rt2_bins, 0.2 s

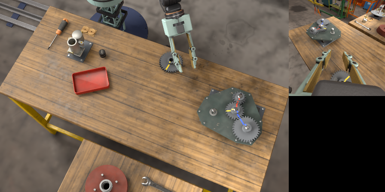R 679 -429 124, 50 -57 -65, -76 -65 -2, 55. Camera 841 -1157 1604, -18 32 -93, 92 39 -5

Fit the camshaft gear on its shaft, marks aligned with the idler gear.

0 97 143 116 130 130 100 176
